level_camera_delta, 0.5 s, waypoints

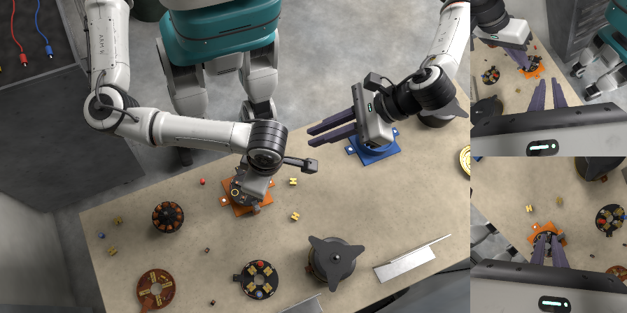R 69 859 269, 2 100 -1, -38 0 -93, 16. L 188 779 363, -64 77 -1, -2 0 100, 17. Base. Camera 1788, 1 93 37, 100 -1 0

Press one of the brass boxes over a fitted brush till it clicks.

R553487468485509467518 L562514472500506500500 B500500500
